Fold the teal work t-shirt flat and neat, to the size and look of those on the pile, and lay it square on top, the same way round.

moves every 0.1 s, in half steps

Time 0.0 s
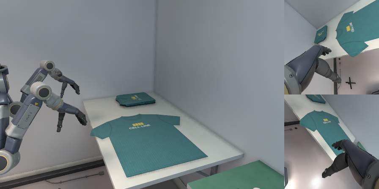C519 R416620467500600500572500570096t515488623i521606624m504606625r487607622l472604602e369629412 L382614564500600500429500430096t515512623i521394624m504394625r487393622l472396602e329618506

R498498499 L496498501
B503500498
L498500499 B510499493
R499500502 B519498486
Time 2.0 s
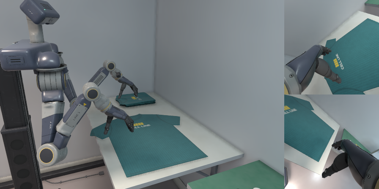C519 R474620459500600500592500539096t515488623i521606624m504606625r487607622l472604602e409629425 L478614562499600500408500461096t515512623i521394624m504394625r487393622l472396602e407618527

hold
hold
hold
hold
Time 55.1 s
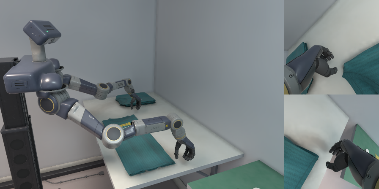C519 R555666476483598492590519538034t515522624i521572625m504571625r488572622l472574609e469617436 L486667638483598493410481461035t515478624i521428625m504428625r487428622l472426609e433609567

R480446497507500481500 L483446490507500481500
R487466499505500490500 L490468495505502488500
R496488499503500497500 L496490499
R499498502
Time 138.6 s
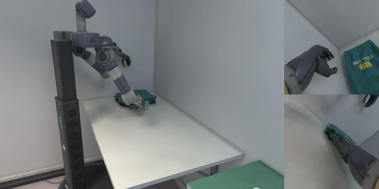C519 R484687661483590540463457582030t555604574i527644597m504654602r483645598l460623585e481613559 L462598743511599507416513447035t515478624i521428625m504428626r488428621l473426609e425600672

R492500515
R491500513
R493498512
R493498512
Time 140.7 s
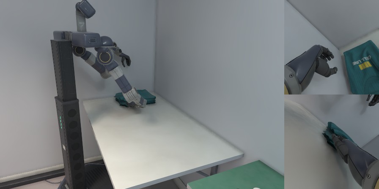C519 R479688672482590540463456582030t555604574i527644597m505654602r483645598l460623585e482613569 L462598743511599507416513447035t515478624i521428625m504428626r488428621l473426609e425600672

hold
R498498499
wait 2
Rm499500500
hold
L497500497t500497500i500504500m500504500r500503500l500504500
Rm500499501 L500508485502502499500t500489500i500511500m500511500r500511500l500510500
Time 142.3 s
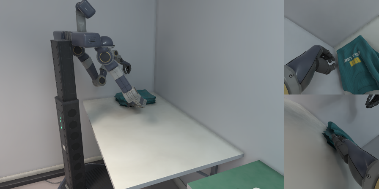C519 R479688673482590540463456582030t555604574i527644597m504653602r483645598l460623585e482613569 L464612725504598517414512451008t516464623i521441625m504440625r488439621l472437609e411615655

L507552446510502507500
L508554448509502508500i500499500
L508554450509502508500
L509556452510502507500
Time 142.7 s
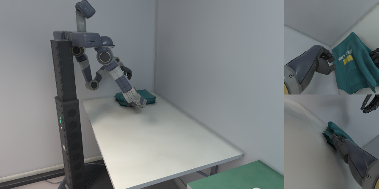C519 R479688673482590540463456582030t555604574i527644597m504653601r483645598l460623585e482613569 L467626712498597526412511453013t515467624i521439625m504440625r488439621l472437609e397621647

L509558454510502505500
L508558456510504505500
L509556460510504507500
L510556462509502508500
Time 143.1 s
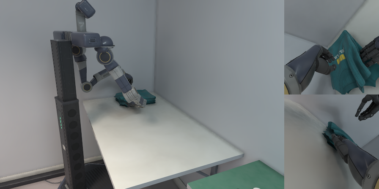C519 R479687673482590540463456582030t555604574i527644597m504653601r483645598l460623585e482613569 L469639703494594533411510456013t515467624i521439625m504440625r488439621l472437609e386624645

L508556464508502506500
L508554469510504505500
L507552473510504505500
L506548477510504505500
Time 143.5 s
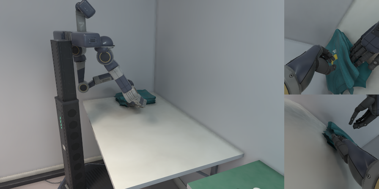C519 R479688673482590540463456582030t555604574i527644597m504653601r483645598l460623585e482613569 L471651697490591540409509459013t515467624i521439625m504440625r488439621l472437609e380625645

L507544479510502505500
L505540482507502504500
L504534486506502505500
L502520491505502503500
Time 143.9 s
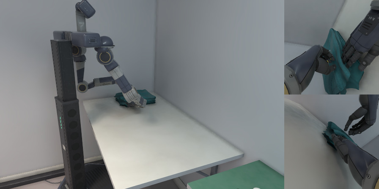C519 R479688673482590540463456582030t555604574i527644597m504653601r483645598l460623585e482613569 L472658694488588545408507460013t515467624i521439625m504440625r488439621l472437609e378625646

L499506496
hold
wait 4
L498500501
hold
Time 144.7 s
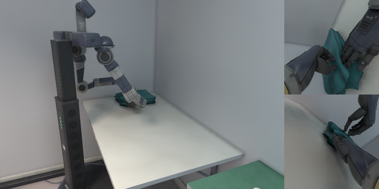C519 R479688673482590540463456582030t555604574i527644597m504653601r483645598l460623585e482613569 L472659694488588546408508461013t515467624i521439625m504440625r488439621l472437609e378625646

hold
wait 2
R498498501 L496510501498500501500
R497498503 L494520502
R497498503500502500500 L495524504
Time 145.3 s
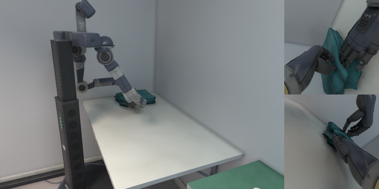C519 R478687673482590540463456582030t555604574i527644597m504653601r483645598l460623585e482613570 L472662694487588545408507461013t515467624i521439625m504440625r488439621l472437609e378625646

R499498502 L496522501
L498520499
R498498501 L499516498
R496498501 L499512496
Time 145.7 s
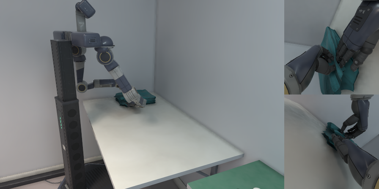C519 R479688673482590540463456582029t555604574i527644597m504652603r483644598l460623585e482613570 L472666695487588545408507461013t515467624i521440625m504440625r488439621l472437609e377625646

R497498503m501502499 L500508492
Rr499501498 L502504487
R497496503 L506502484i500499501
R495496506m500503497r499502497 L505502482t501500501
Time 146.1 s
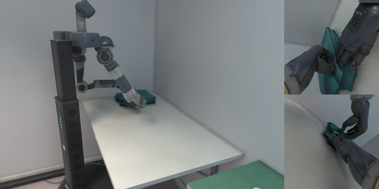C519 R479688673482590540464456582029t555604574i527643597m504652604r483643600l460623585e482614570 L472667693487588546408507461013t514467624i520439625m504440625r488439621l472437609e378625646

Rr499503496 L505502480
R493496506m500504495r499504495 L507504479i501500500
Rm500504494 L508504479
R494494508r499505495 L508504477t503500500i502501500
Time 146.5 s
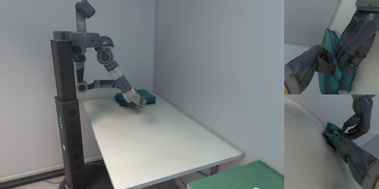C519 R478688673482590541464456582029t555604574i527643597m505652604r483643599l460623585e481614570 L473666691487588546409508460013t513467625i520439626m504440625r488439621l472437609e378625646

R494494508m500504494r499505494 L507504475
R494494508r499505494 L506504477i503500500
R494494508i500501498m500504494r499505494 L505504482t504500500i502500500
R492492509m499504493 L503504482i502499500
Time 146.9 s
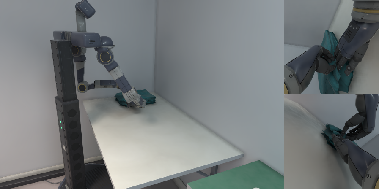C519 R478688674482590541464456582029t555604574i527643598m505653603r481645598l460623585e481614571 L475666688487588546409508460012t513467624i521441625m504440625r488439621l472437609e379625646

Rm499504493r501504495 L504506484t505501500
Ri500502497m499504492 L502506485i502498500
Rm499505491
Rm499505490r502503496 Lt506501501i501497501
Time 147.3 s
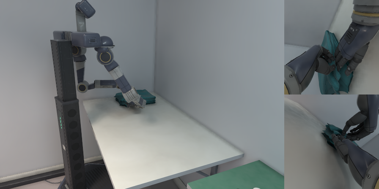C519 R478689674482590540465456582030t555604574i526643596m505653601r481646596l460623585e481614571 L475665688487588546409508460011t513466624i521441624m504440625r488439621l472437609e379625645

Rm499504492 Lt507501501
Ri501501500m499503494r502501499 L501512487t507502501i501496502
Rm499502496
Rm499503496r502500500 Lt508502501
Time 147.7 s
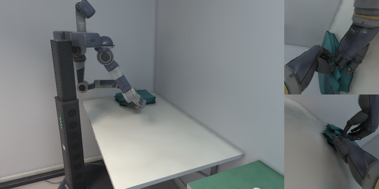C519 R478689674482590540465456583030t555604574i527645596m504653600r482647595l460623585e481614571 L475665688488588546409508460013t515467625i521440625m504440625r488439621l472437609e379625645

R496488507r502500500 Li502497501
Ri501500500m499504496 Lt505501500i502496501
Rm499503497
Ri500499500m499502498r502500500 L499510490t504501500
L500498492496502501500
Rr503501499 L498482494494502502500
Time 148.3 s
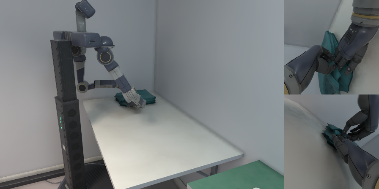C519 R478688674482590541464456582029t555604574i527643597m505653601r482645597l460623585e481614571 L475665687487588546408507460013t516467624i521438626m504440625r488439621l472437609e379625645

Rm499503498 L499474496
Rm499502499 L498470501t502501500i501499500
Rr499499501 L498470507498500499500t497500500i499501500
Ri500500501m500498502r498499501 L498470513495500497500t496499500i498503499
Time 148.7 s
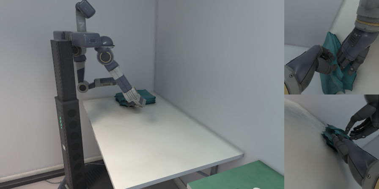C519 R478687675482590540464456582031t555604574i527643596m504655599r484646596l460623585e482613571 L475659688487589544408506461015t519468625i523436626m504440625r488439621l472437609e380625645

Rm501498502 L495466520493500496500t496499500
L495464524490498495500
L493462527490498495500
Rm500500501 L492458531490498495500e519498493
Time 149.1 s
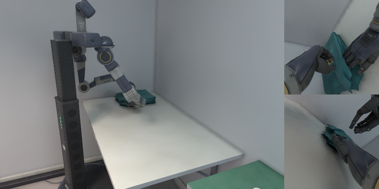C519 R478687675482590540463456582030t555604574i527643597m504654601r483645597l460623585e482613571 L474651693490592537409507460013t515467625i521439625m504440625r488439621l472437609e382625645

L491456534490498493500
L491456534488498493500
Rm500499501 L490456538488498493500
L489458541488498493500
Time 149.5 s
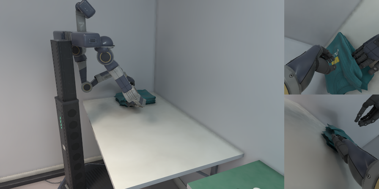C519 R478687675482590540463456582030t555604574i527643597m504654602r483645597l460623585e482613571 L473642700495596529410508458013t515467625i521439625m504440625r488439621l472437609e387624645

L487460541488498493500
L487460541490498493500
L487462541490498493500
Rm501499500 L486464539490498493500
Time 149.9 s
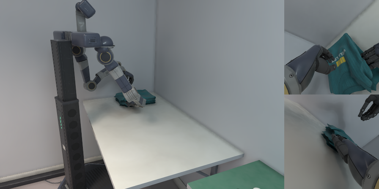C519 R478687675482590540463456582030t555604574i527643597m504653602r483645597l460623585e482613571 L471635708499598521411508456013t515467625i521439625m504440625r488439621l472437609e394622646

L486468537490498495500
L487472535490498495500
Rm500501500 L488478531492498494500
L491480526494498495500
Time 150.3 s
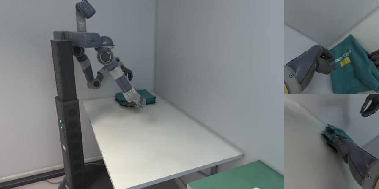C519 R478687675482590540463456582029t555604574i527643597m505653602r483645597l460623585e482613571 L468628717504599513412509454013t515467625i521439625m504440625r488439621l472437609e401620650

L492488515
hold
hold
hold
Rm499499500
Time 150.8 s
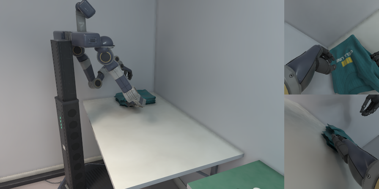C519 R478687675482590540463456582030t555604574i527643597m505654602r483645597l460623585e482613571 L468626719505599512412510453013t515467625i521439625m504440625r488439621l472437609e403619651

hold
Rm500500499
L499500498
hold
hold
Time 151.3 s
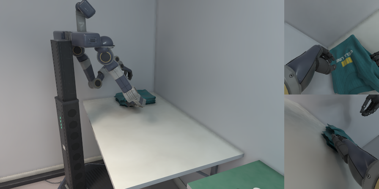C519 R478687675482590540463456582029t555604574i527643597m504653601r483645597l460623585e482613571 L468626719505599512412509453013t515467625i521439625m504440625r488439621l472437609e403619651

hold
R493498496
R487498491500498500500
R482498489
R480498487
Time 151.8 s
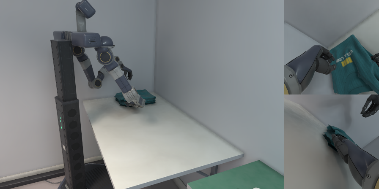C519 R476687674482590540463456582029t555604574i527643597m504653601r483645597l460623585e481614569 L468626719505599512412509453013t515467625i521439625m504440625r488439621l472437609e403619651

R480500487
R478500490
R478498490
R478498488
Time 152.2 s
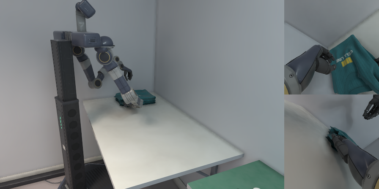C519 R471687671482590540463456582029t555604574i527643597m504653601r483645597l460623585e479615566 L468626719505599512412509453013t515467625i521439625m504440625r488439621l472437609e403619651

R480498487
R478500488
R478500488
R480498489
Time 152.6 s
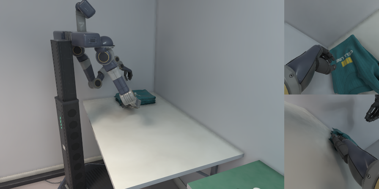C519 R467687669482590540463456582029t555604574i527643597m504653601r483645597l460623585e477616562 L468626719505599512412509453013t515467625i521439625m504440625r488439621l472437609e403619651

R480498489
R478500488
R478500488e483508486
R478498488e483506486
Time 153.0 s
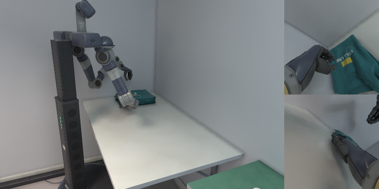C519 R462688667482590540463456582029t555604574i527643597m504653601r483645597l460623585e475617559 L468626719505599511412509453013t515467625i521439625m504440625r488439621l472437609e403619651

R480498487
R480500487
R480500487 L498500499
R478498490
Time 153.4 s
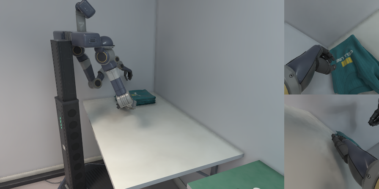C519 R458688664482590540463456582029t555604574i527643597m504653601r483645597l460623585e472617556 L468626719505599512412509453013t515467625i521439625m504440625r488439621l472437609e403619651

R478500490
R478500488
R480498487
R480498487
